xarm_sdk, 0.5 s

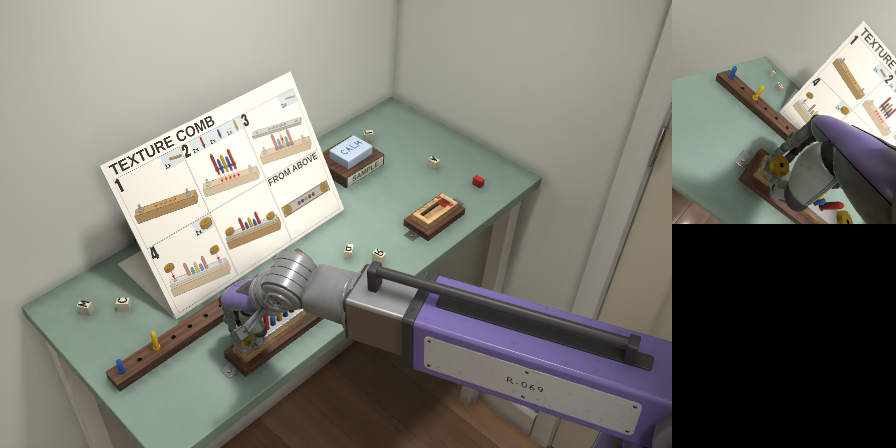R 695 93 60, -2 -2 -100, 99 -14 -2, 27, tips 14 25 121, 24 67 123, 6 67 123, -7 29 65, -17 31 57. Base. Camera 115 638 1030, 43 -59 -68, -81 -59 0
arm.set_servo_cartesian([694.6, 92.6, 60.4, -179.0, 1.0, 82.2])
arm.set_gripper_position(242)
arm.move_thumb(13.7, 25.1, 121.2)
arm.move_index(23.8, 66.7, 123.4)
arm.move_middle(5.6, 66.6, 122.9)
arm.move_ring(-7.5, 28.8, 64.8)
arm.move_little(-17.1, 31.3, 56.6)
base.move(0.0, 0.0, 0.0)

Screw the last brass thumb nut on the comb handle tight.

arm.set_servo_cartesian([695.3, 91.6, 61.4, -179.7, 0.1, 139.6])
arm.set_gripper_position(261)
arm.move_thumb(13.7, 26.0, 121.2)
arm.move_index(23.8, 70.5, 123.5)
arm.move_middle(5.6, 68.9, 122.9)
arm.move_ring(-8.3, 29.7, 70.6)
arm.move_little(-17.3, 31.1, 63.5)
base.move(-0.1, 0.0, 0.0)
